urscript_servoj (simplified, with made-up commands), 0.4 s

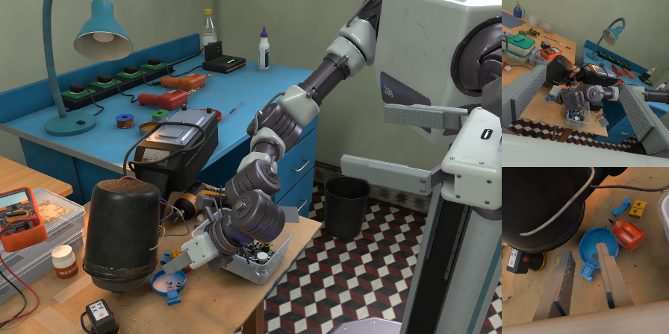R joints 51 -6 -74 70 -19 -97 -44, 607 58 57, 67 -34 -66, -66 -69 -31, 30. L joints -25 56 73 135 -58 37 -80, 362 313 426, 62 -77 -13, -75 -63 20, 104. Torso joints 771. Camera 601 714 639, -20 -85 -49, -97 23 -1
right: servoj([0.8817, -0.1072, -1.2976, 1.2227, -0.3341, -1.6903, -0.7636])
right: rq_move(180)
left: servoj([-0.4353, 0.9814, 1.2721, 2.3479, -1.0115, 0.6394, -1.3940])
left: rq_move(0)
set_torso([0.771])

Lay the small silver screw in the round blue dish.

right: servoj([0.8820, -0.1060, -1.2127, 1.3959, -0.3760, -1.7627, -0.8140])
right: rq_move(157)
left: servoj([-0.4351, 0.9820, 1.2712, 2.3479, -1.0112, 0.6381, -1.3937])
